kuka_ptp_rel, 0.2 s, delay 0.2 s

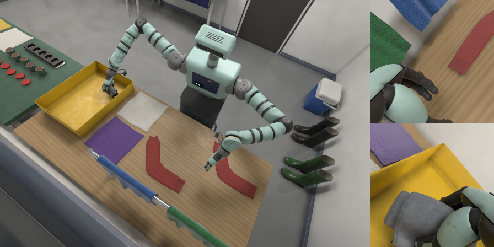R joints 77 126 -104 107 136 -13 -26, 391 -586 875, 11 -1 -99, 99 -8 11, 23, tips 13 22 105, 18 57 105, 4 57 105. L joints 86 81 -67 111 92 -68 61, 565 244 952, 0 0 -100, -97 26 0, 40, tips 13 -13 104, 18 -66 106, 3 -66 106. Torso joints 176. Base. Camera 924 182 1832, -50 -16 -85, -46 88 10

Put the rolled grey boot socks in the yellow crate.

R: PTP_REL {A1 -0.55, A2 0.14, A3 -1.00, A4 0.42, A5 -0.10, A6 -0.19, A7 -0.34}
R: GRIP(20.5)
